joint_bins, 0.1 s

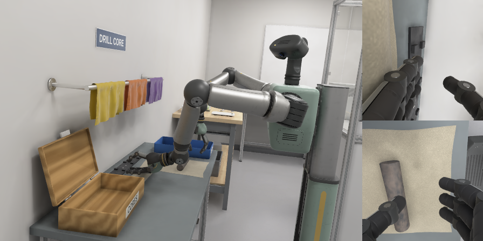R joints 112 36 -116 115 -71 10 -14, 475 -173 96, 0 0 -100, -100 -2 0, 44, tips 0 -32 145, 23 30 147, 0 30 147, -23 30 146. L joints 102 19 -147 101 -11 -63 -26, 709 151 56, 93 1 -37, 37 1 93, 30, tips 0 37 142, 23 -8 155, 0 -12 156, -23 -8 155. Torso joints 698. Base. Camera 209 1459 534, 21 -96 -17, -97 -23 7

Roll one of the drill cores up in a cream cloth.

128 128 128 128 128 128 128 89 128 128 128 128 128 128 128 128 128 128 128 128 127 128 128 126 131 129 126 72 128 128 128 128 128 128 128 128 128 128 128 128 128 128 128 128
